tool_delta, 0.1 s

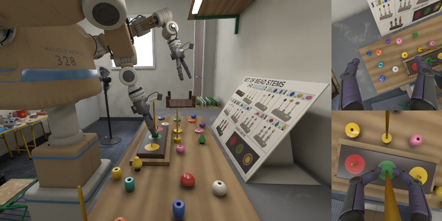R -49 237 571, 36 93 3, 9 0 -100, 21, tips 0 -19 146, 0 19 146. L 101 33 791, 33 93 -14, -40 0 -92, 126, tips 0 75 146, 0 -74 147. Base. Camera 300, -1 25 97, 100 2 0

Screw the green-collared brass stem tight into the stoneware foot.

R500501499498500506486t500505498i500492497 L500500500 B500500500
